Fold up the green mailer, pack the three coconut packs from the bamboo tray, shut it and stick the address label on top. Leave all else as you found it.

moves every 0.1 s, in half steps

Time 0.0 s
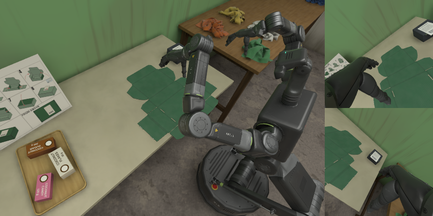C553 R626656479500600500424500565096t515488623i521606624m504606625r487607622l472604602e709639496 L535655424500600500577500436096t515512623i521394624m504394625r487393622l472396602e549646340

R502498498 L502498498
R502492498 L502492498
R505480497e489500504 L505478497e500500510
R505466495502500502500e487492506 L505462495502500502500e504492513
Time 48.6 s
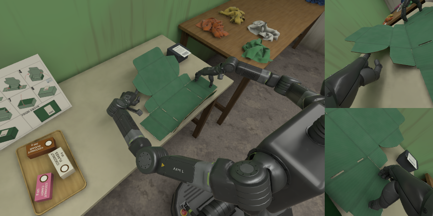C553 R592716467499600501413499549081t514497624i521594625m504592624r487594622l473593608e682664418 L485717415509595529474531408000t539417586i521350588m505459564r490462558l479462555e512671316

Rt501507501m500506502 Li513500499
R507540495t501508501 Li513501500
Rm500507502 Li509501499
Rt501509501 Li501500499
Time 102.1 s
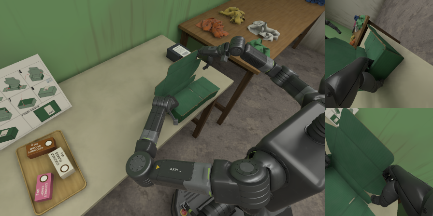C553 R573670456482598510415479548053t515513624i521580625m504581625r487581622l472583609e675655423 L533714406480594527423502436022t515462623i521425625m504427625r487430621l473427609e505665304

hold
L501496496t503477490i499512498
Ri501500501 Lt503476489r501503500
Lt502476489i500512498m500512497
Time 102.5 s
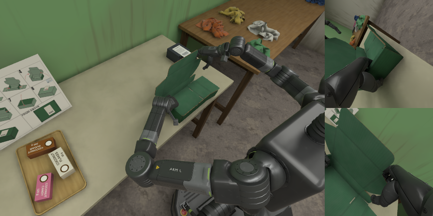C553 R573670456482598510415479548053t515513624i521581625m504581625r487581622l472583609e675655423 L533714405480594527423502436016t516459622i521427625m505430625r488432621l473428609e504665304

Lt502476489i500512498r500503500l500501500
Ri500499500 Lt502476488i500512497m500512496r500504499l500502500
Lt503475487i499513497m500512496l500503500
Lt503475487m500512496r500504499
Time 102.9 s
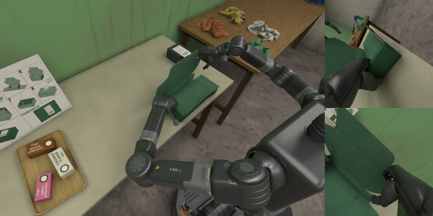C553 R573670456481598510415479548053t515513624i521581626m504581625r487581622l472583609e675655423 L533714405480594527423502436006t516454621i521432624m504434624r488435620l472430609e504665304

Ri500498499 Li499511497m500511496l500502500
Lt503476487i500512497m500511496l500502500
Lt504475486i500512496m500512496
Lt504474485i500513496r500503500
Lt504472484i499514496m501513495l500501500
Lm501514495
Lt504472483i499515495r501504499l500502500
hold
Ri500498500
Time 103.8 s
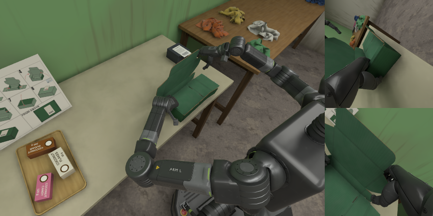C553 R573670456481598510415479548053t515513624i521581625m504581625r487581622l472583609e675655423 L533714405480594527423502436003t515453621i520434624m504436625r488437621l472435609e504665304

hold
hold
L502496500505496505500
Ri501497500 L504496503515492510500
L506494503520492515500
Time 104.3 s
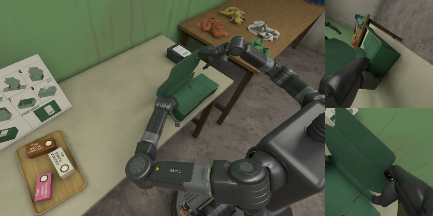C553 R573670456481598510415479548053t515513624i521580625m504581625r487581622l472583609e675655423 L533714406475591532425503434003t515453621i520434624m504436625r488436621l472435609e504666302

L506494503522490515500i500514496m501514494r500505498
L506496503524490516500
L505496505524490516500
L505496505518492513500
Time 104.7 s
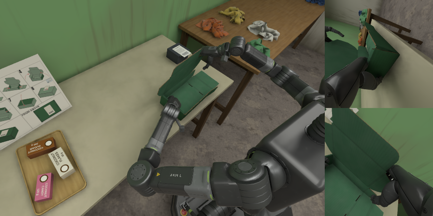C553 R573670455481598510415479548052t515513624i522579625m504581625r487581622l472583609e675655423 L533712407463582544429506430004t515453621i521435624m505435625r488435621l472435609e506670298

Ri499499500
hold
Ri499500500 Lt504471483i499512496m500515493r500507497
hold
Ri500501500
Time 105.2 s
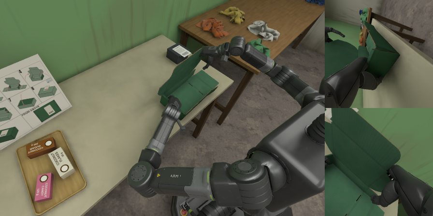C553 R573670456481598509415479548052t515513624i521579625m504581625r487581622l472583609e675655423 L533712407462581544429506429004t515454622i521435624m505436625r487436621l472435609e507671298

hold
hold
Ri500501501
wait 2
Ri501500500
hold
Ri500499499
hold
Lt505471483i499511497m499515492r501507497
hold
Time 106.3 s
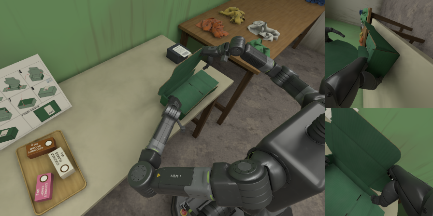C553 R573670456481598510415479548052t515513624i521580625m504581625r487581622l472583609e674655423 L533712408462581545429506429004t515454622i521435624m504436625r487436621l472435609e507671298

hold
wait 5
L500510500
L500514500
Ri500501500 L500520498
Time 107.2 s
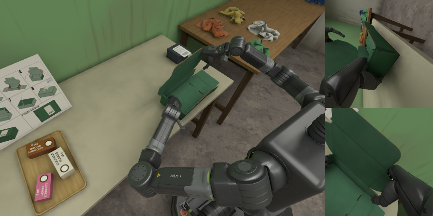C553 R573670455481598510415479548052t515513624i521580625m504581625r487581622l472583609e674655423 L534712408463581545429506429004t515454622i521435624m503436625r488436621l472435609e507671298

L500522498
hold
L499514494
hold
Ri500499500
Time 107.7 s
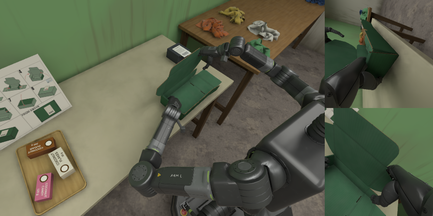C553 R573670455482598510415479548053t515513624i521581625m504581625r487581622l472583609e674655423 L534713408462581545429506429004t514454622i520435624m503436625r488436621l472435609e507672298

Ri500499501 L499514494t506472484i500510497r501508497
L499520494
L499524494
L497528493
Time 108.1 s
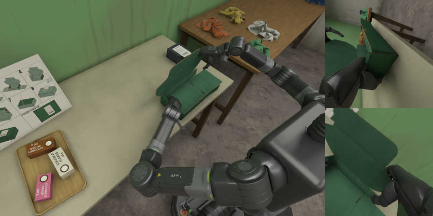C553 R573670456482598510415479548053t515513624i521581626m504581625r487581622l472583609e674654423 L534714409463581545430507429004t514454622i521436624m503436625r488436621l472435609e507672298

L497532491
Ri500499499 L497536491t506468480i500514495m502512496r500504499
L498538490
L498540490
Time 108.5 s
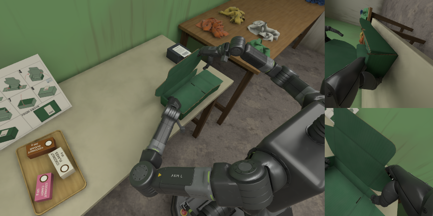C553 R573670455482598510415479548053t515513624i521581625m504581625r487581622l472583609e674654423 L534715409464582545430508429004t514454622i521436624m504436626r488436621l472435609e508672298

L498542490
Ri500498500 L498544490
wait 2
R501500506500502500500 L497536491501502508500
R502500510500504500500 L499526494501504508500
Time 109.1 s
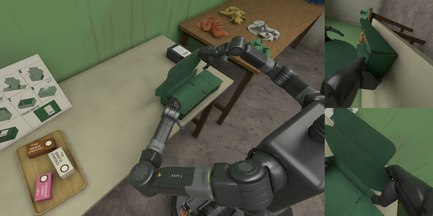C553 R573670456482598510415479548053t515513624i521580625m504581625r487581622l472583609e674655423 L534715409464582545429508430004t514454622i521436624m504436626r488436621l472435609e507672299

R504498511500504500500 L499518496503506509500
R504496511500504500500 L501510496503506509500
R506496511500504500500 L498502498
R506498511500504500500 L500496498503504507500
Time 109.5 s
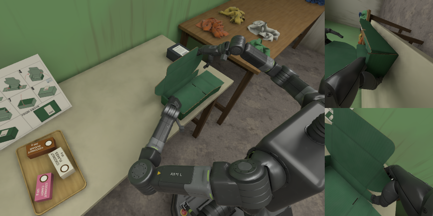C553 R574670459482598510416479551052t515513624i521579625m504581625r487581622l472583609e675654424 L534714409464582545427506432004t515454622i522436624m504436626r488436621l472435609e507671299

R508498515i500501500 L498494498505504505500
R509498520 L498496498
R511498522 L500496498
R513498524
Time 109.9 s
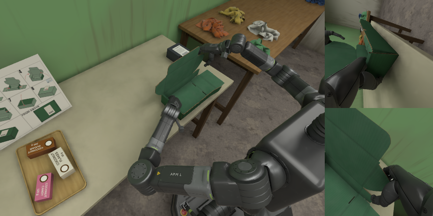C553 R576670464482598511417479552052t515513624i521580625m504581625r487581622l472583609e675654424 L534713409464580547426506433004t515454622i522436624m504436626r488436621l472435609e506671299

R522498532 L500496498
R535498538
R545498539
R548502531
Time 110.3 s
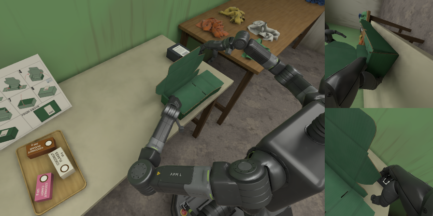C553 R583670472482598511417479552052t515513624i521580625m504581625r487581622l472583609e679653423 L534713409463580547426506433004t515454622i522436624m504436626r488436621l472435609e506671299

R551508498e552496492
R551514457
R547518430
R536520422
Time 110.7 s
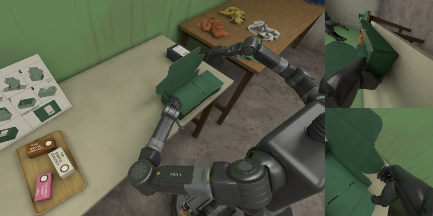C553 R594674463482598511417479552052t515513624i521580625m504581625r487581622l472583609e692653420 L534713409463580547426505433004t515454622i522436624m504436626r488436621l472435609e506671299

R510524419499500496500
R484528415497498493500
R469528412495498493500
R467528412495498493500
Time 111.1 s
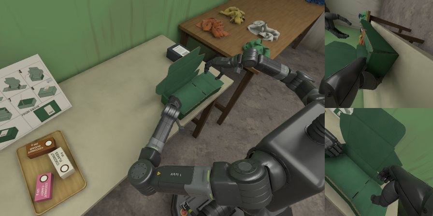C553 R591680444486599509416484551052t515513624i521580625m504581625r487581622l472583609e694656418 L534713409463580547426506433004t515454622i522436624m504436626r488436621l472435609e506671299

R466526414495496493500
R467526412495496493500
R467528412495498491500
R470526419497498493500
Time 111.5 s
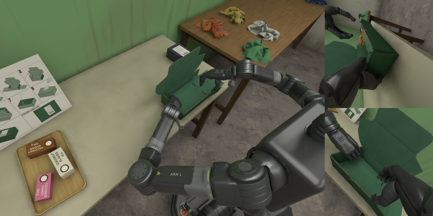C553 R584687426491599505414490550052t515513624i521580625m504581625r487581622l472583609e686662418 L534713409463580547426505433004t515454622i522436624m504436626r488436621l472435609e506671299

R481514449499498496500
hold
hold
hold
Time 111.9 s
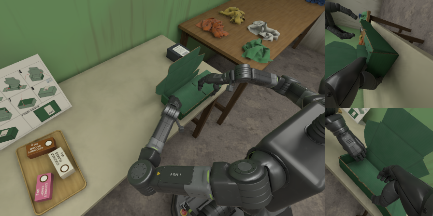C553 R582688422493600505414491550052t515513624i521580625m504581625r487581622l472583609e682664418 L534713409463580547426506433004t515454622i522436624m504436626r488436621l472435609e506671299

R500498500
R500500498t500503500i500497500m500497500r500497500l500498500 L500500498
R503516494500502500500t500506500i500495500m500495500r500495500l500496500 L500504498
R507532493500504500500i500495500m500495500r500495500l500496500 L500508498
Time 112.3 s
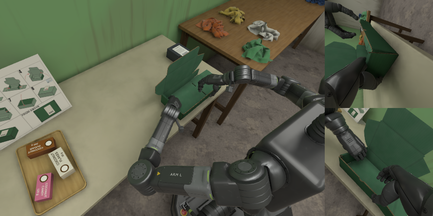C553 R582690421493600505414491551045t515517624i521576625m504577625r487577622l472580609e682665418 L534713409463580547426506433004t515454622i522436624m504436626r488436621l472435609e506671299

R507540493t500504500i500495500m500495500r500495500l500496500 L502510498
R503542496500502500500t500503500i500495500m500495500r500495500l500496500 L502510498
R500542498t500503500i500495500m500495500r500494500l500496500e507512491
R498538500t500503500i500495500m500495500r500494500l500496500
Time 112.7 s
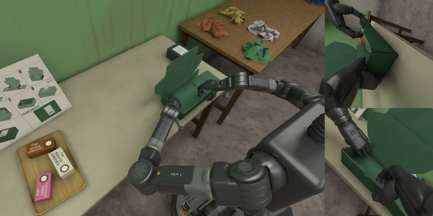C553 R583699421493600505415491552035t515520624i521570625m504571625r488570622l472575609e684668415 L534714410464581547426506433004t515454622i522436624m504436626r488436621l472435609e507671299

R500522500t500503500i500495500m500495500r500494500l500495500
Rt500503500i500495500m500495500r500494500l500495500
Rt500504500i500495500m500495500r500494500l500495500
Rt500504500i500495500m500495500r500494500l500495500
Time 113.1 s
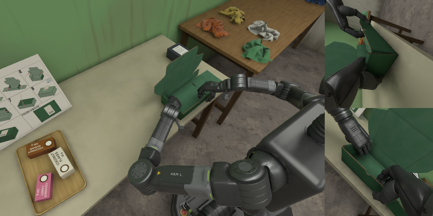C553 R583702421493600505415491552025t515524624i521564625m504564625r488563622l472568609e685669415 L534714410464581546426506433004t515454622i522436624m504436626r488436621l472435609e507671299

Rt500504500i500495500m500495500r500494500l500494500
Rt500504500i500495500m500495500r500494500l500494500
Rt500504500i500495500m500495500r500494500l500494500 Lt504468480m500512494
Rt500504500i500495500m500495500r500494500l501494500
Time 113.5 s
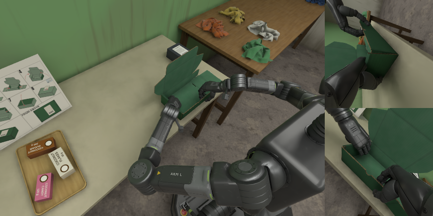C553 R583701421493600505415491552014t515529624i521558625m504558625r487555622l472561609e685669415 L534714410465581546426506433004t515454622i521436624m504436625r488436621l472435609e506671299

Rt500504500i500495500m500495500r500495500l501494500
Rt500505500i500495500m500495500l500494500
Rt500505500i500495500m500495500l500495500
Rt500505500
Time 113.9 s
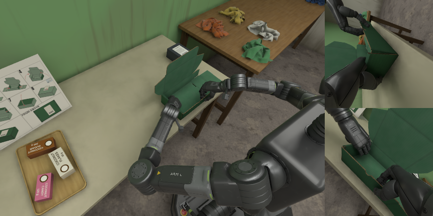C553 R583701421493600505415491552003t515534624i521553626m504552626r487551622l472554610e685669415 L534714410465581546426506433004t515454622i521436624m504436625r488436621l472435609e507671299

Rt500505500i500499499
R500500498t500507498i500494498m500498499r500496500l500496500
Rt502522491i499485494m501494497
Rt504535481i498477489m501491494
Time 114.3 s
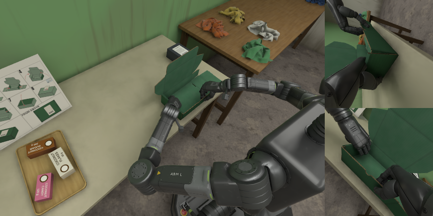C553 R583702421493600505415491552000t516537624i523552626m504548624r487548622l472550610e685669415 L534714410464581546426506433004t515454622i521436624m504436625r488436621l472435609e507671299

R500498498t505538478i496475487m501491495
Rt505538478i496473486m501490495 L501506496
R500506498
R500516498
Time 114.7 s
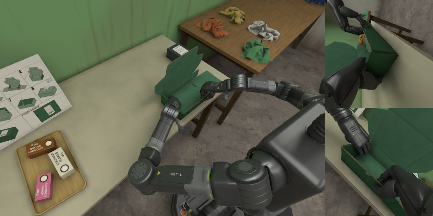C553 R583702421492600505415491552000t516539623i521552626m503548624r487547622l472549610e685670414 L534714409464581546426506433004t515454622i521436624m504436625r488436621l472435609e507671299

R500522498t505537479
R499524496
R499526496
R498526498
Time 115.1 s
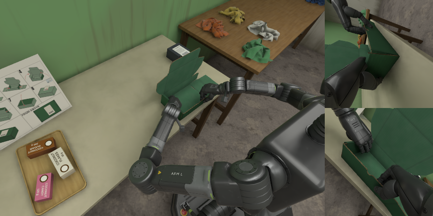C553 R583706421492600505415491552000t516538624i521552626m503547624r487547622l472549610e686671413 L534714409463582544427504431004t514455622i521437624m504437625r488436621l472434609e507671300

R498520498 Lt505466479i499511496m501510496l500502500
R498516498
hold
Ll501501500
hold
R496522499
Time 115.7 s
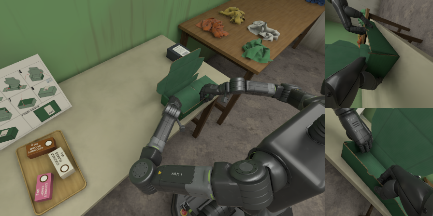C553 R583706421491600505415490552000t516538624i521552626m503547624r487547622l472549610e686672413 L534714409462581544428503431004t514455622i521437624m505436625r488435621l473434610e507671300

R496526501 Ll500501499
R493528503t505538478i497475487
R493532505 Ll500502499
R493532505 Ll500502500
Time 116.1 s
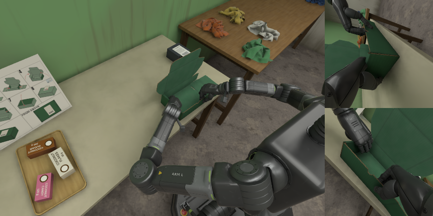C553 R582707422491599505415490552000t516538624i522551626m503547624r487547622l472549610e685672413 L534714409462581544428503431004t514455622i521437624m505436625r488435621l472435609e507671300

R493532503
R493532503
hold
Lt506466478
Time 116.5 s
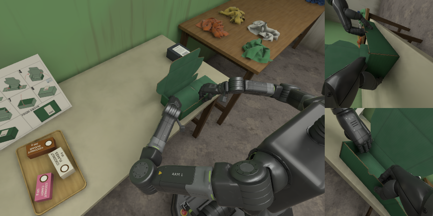C553 R582707422491599505415490552000t516538624i522551626m503546624r487547622l472549610e685672413 L534714409462582544428503431004t514455622i521437624m505436625r488435621l472435609e507671300

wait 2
R498534500 L502512498
L502518498
L500522498
L500528498
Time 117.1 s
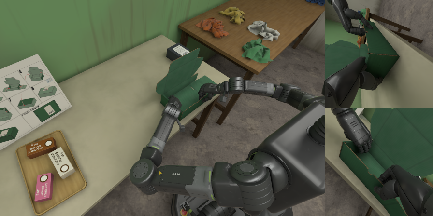C553 R582707422491599505415490552000t516538623i522551626m503546624r487547622l472549610e685672413 L534714409463582544428504431004t514456622i521438624m505437625r488436621l472435609e507671301

L500532498t507466479i499512496m500511495
L501536496
R496534499 L501540496r500505499
R496536499 L501542496
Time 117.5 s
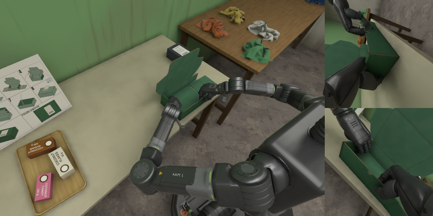C553 R582707422491599505415489552000t516538623i522551626m503546624r487547622l472549610e684672413 L534715409463582544428505431004t514456623i521438623m505437625r488436621l472435609e507671301

hold
L501544496r501505498
hold
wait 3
L499544496505508507500
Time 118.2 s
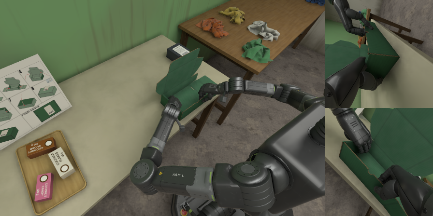C553 R582707422491599505415489552000t516538623i522551626m503546624r487547622l472549610e684672413 L534715409464582544428505431004t513457623i521439623m505438625r488437621l472435609e507671301

L499544496503508509500
L499544496502508510500
L499542496502508510500
L497544493502508510500
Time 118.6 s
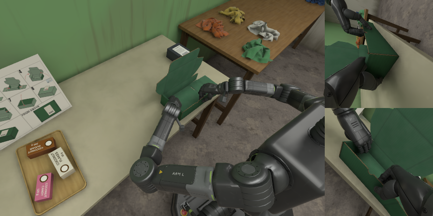C553 R582707422491599505415489552000t516538623i522551626m503546624r487547622l472549610e684672413 L534715409462582543426501432004t514456623i520438624m505438625r488437621l472436609e507670302

L497544493502508510500
L497544493500506510500i500511495l500499500
hold
L497544493503506509500
